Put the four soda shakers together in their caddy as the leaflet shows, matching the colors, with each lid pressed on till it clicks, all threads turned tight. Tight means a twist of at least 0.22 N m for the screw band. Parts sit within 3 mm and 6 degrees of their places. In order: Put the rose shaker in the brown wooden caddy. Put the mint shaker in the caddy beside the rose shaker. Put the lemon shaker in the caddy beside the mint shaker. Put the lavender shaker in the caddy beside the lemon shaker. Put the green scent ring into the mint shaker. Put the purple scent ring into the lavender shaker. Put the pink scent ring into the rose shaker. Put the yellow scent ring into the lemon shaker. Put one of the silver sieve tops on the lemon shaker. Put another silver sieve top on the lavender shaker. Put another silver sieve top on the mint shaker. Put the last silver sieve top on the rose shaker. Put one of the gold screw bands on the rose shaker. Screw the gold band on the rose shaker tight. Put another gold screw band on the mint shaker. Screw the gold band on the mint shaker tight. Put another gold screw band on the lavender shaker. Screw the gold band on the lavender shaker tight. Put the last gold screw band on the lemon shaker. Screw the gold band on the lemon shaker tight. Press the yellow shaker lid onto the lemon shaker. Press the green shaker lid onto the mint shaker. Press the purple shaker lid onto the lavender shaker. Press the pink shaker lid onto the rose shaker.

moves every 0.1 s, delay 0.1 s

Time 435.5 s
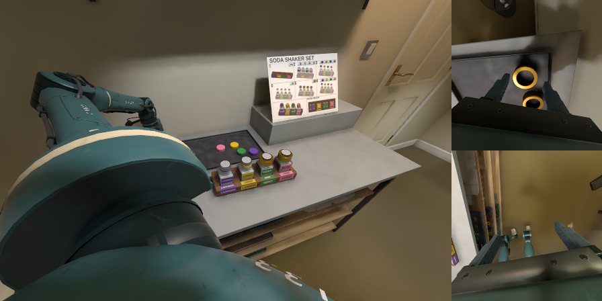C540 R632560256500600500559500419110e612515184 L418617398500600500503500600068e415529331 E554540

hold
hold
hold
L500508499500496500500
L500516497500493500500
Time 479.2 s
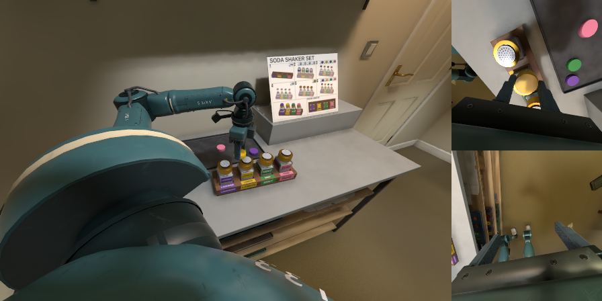C540 R632559256500600500559500419110e612515184 L514592356501600500538500592045e440544349 E554540

L513502495497500489500
L512502494496500486500
L508503496496500486500
L505504498
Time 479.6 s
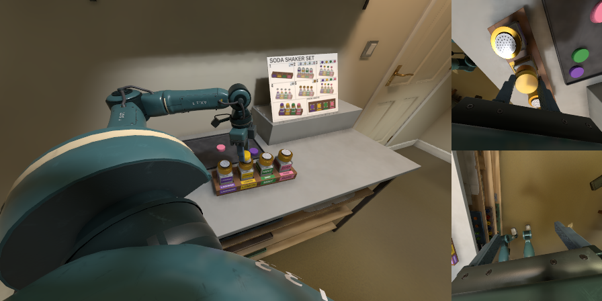C540 R632559256500600500559500419110e612515184 L519594354519598494538498592045e435542346 E554540

L503504499499500497500
L504503499
L504501498500500501500
L503501498502500504500
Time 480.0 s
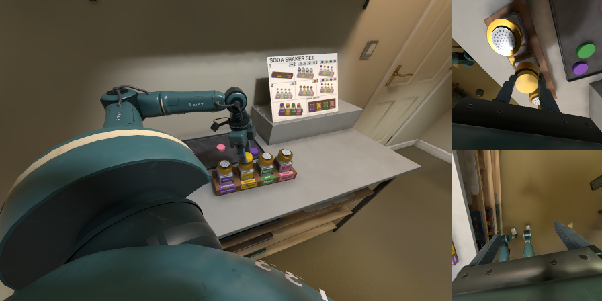C540 R632559256500600500559500419110e613515184 L521595353521598494538498592045e435542347 E554540

L502502499503500507500
L501503499504500511500
L500503500505500513500
L500502500504500510500
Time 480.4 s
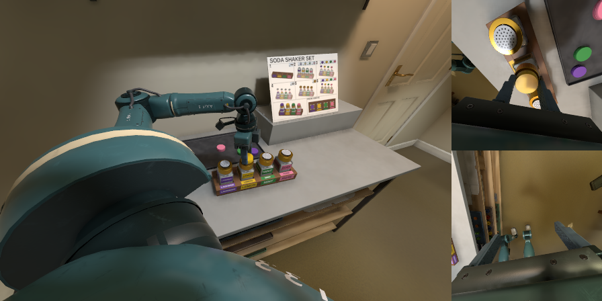C540 R632559256500600500559500419110e612515184 L521596353506600500538498592045e443546350 E554540

L499503500503500506500
L499505500
L500507501
hold
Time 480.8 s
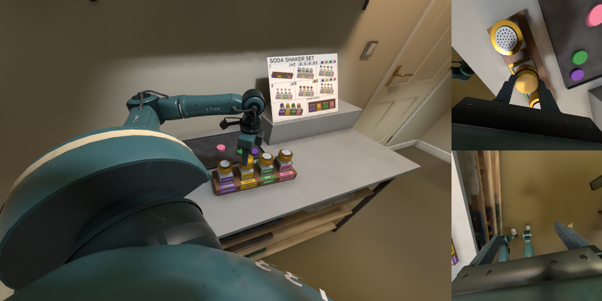C540 R632559256500600501559500419110e613515184 L521597353501600503538497592045e446547351 E554540

L500506501
L500503501
L500500501
L500496501
L500493500
